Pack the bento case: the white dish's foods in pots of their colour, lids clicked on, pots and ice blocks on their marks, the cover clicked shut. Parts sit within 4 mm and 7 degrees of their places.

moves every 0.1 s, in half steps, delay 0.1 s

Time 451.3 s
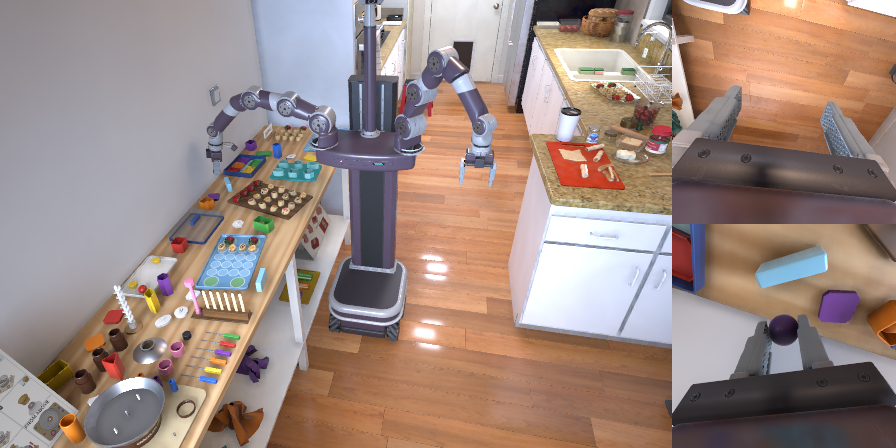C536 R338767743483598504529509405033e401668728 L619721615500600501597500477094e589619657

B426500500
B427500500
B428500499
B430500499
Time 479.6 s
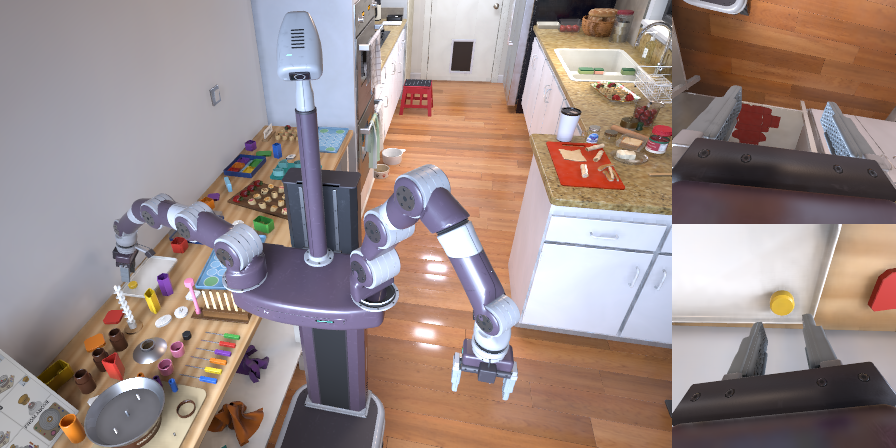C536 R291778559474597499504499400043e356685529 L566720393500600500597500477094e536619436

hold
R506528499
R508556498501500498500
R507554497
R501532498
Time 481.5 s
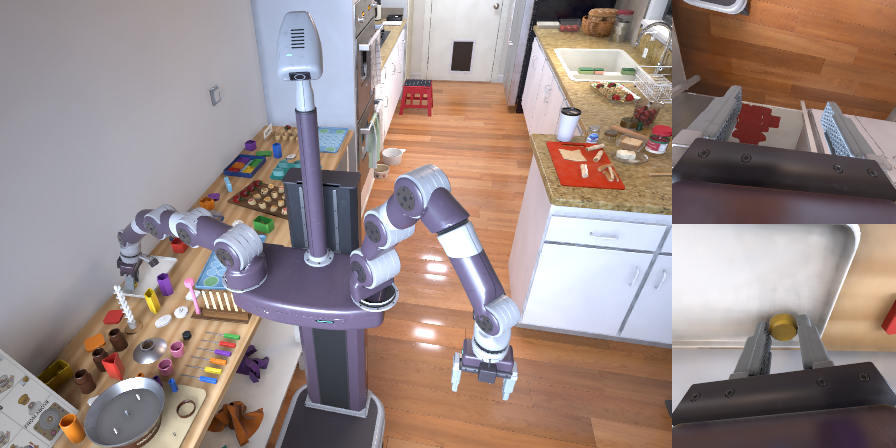C536 R292788559475597499504500400034e356695529 L566720393500600500597500477094e536619436

hold
R500498500500500500497
hold
hold
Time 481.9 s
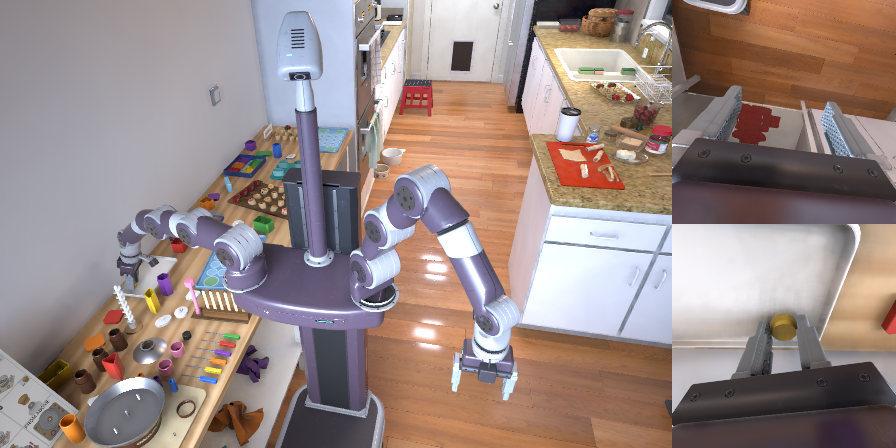C536 R292788559475597499504500400031e356695529 L566720393500600500597500477094e536619436

R503480499
R503446499
R497426479
R489428442500496500500
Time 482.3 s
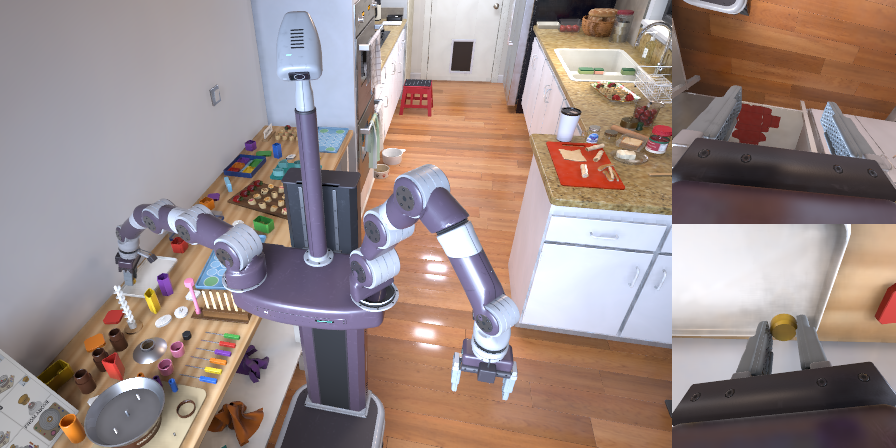C536 R292784559475597499504500400031e356690529 L566720393500600500597500477094e536619436

R483436415500492500500
R483438408500492500500
R481438407500492500500
R481442404498492499500
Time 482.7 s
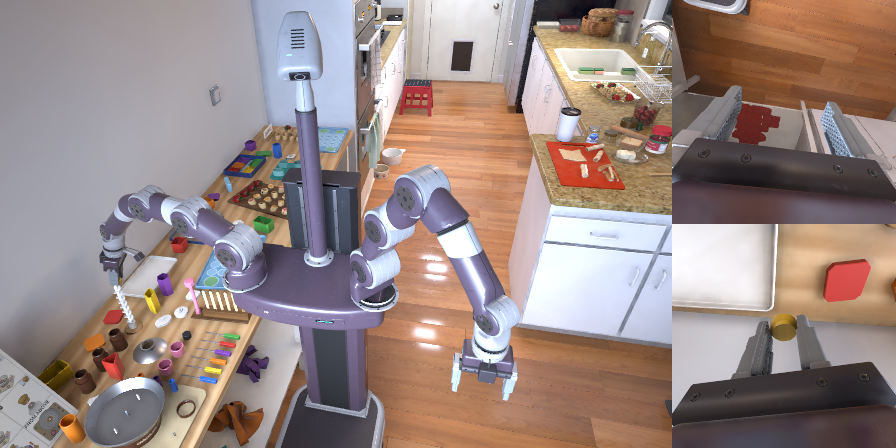C536 R289770545474597499508501400031e354673521 L566720393500600500597500477094e536619436

R480452402498492499500
R479464396498492499500
R478478393498492499500
R477490392499492502500
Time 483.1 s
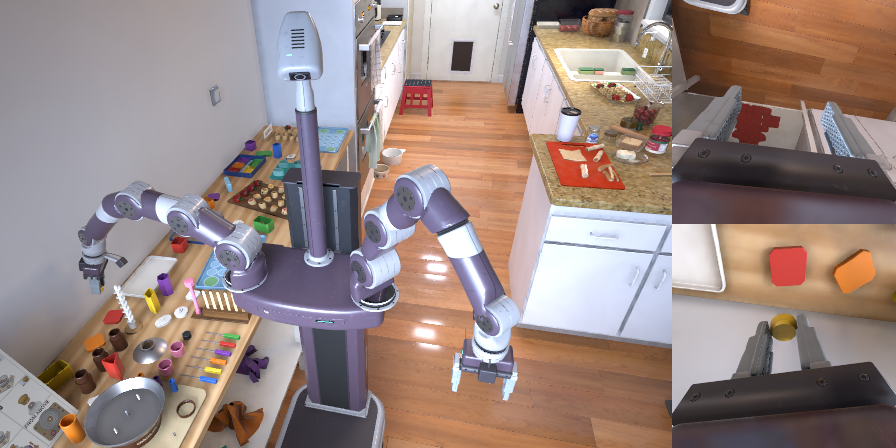C536 R284759521475597497514500401031e353663509 L566720393500600500597500477094e536619436

R477496392499492502500
R478498390498494499500
R478496393498494499500
R478498393499492502500
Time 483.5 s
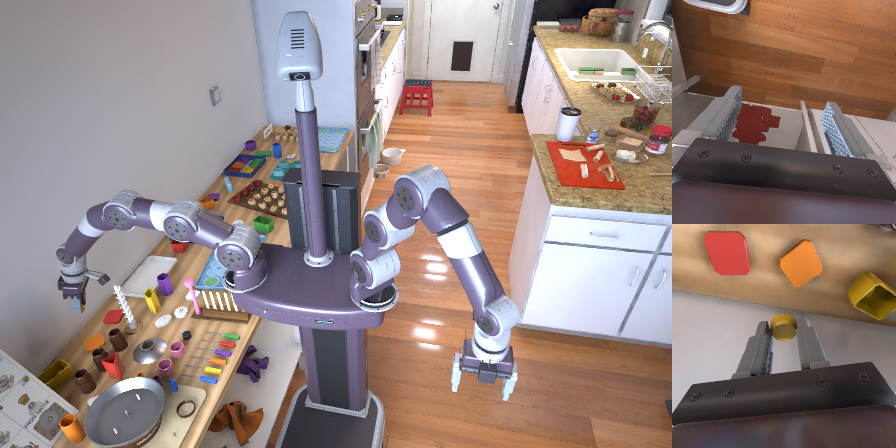C536 R280758501475597496518500402031e350662496 L566720393500600500597500477094e536619436

R477500395499492502500
R478506393500492500500
R477514395499492502500
R478530398499492502500
